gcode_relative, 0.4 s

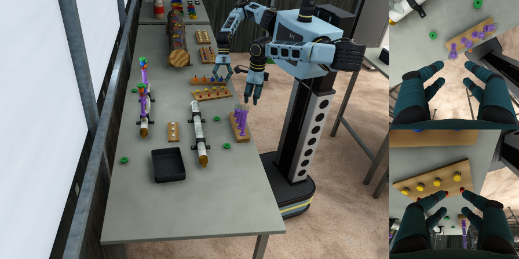R 324 -224 83, 14 39 -91, -94 33 0, 28, tips 19 -22 131, 19 22 131, -19 22 131, -19 -22 131. L 384 198 223, 0 0 -100, -68 -74 0, 36, tips 19 26 131, 19 -26 131, -19 -26 131, -19 26 131. Base. Camera 1002 1162 904, -28 -74 -61, -94 34 2

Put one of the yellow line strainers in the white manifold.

T1 G91 G1 X-5.5 Y-0.3 Z-16.6 A0.9 B-0.2 C2.9 S28.4
T2 G91 G1 X0.2 Y1.1 Z-13.2 A-0.1 B-0.4 C-1.7 S36.8
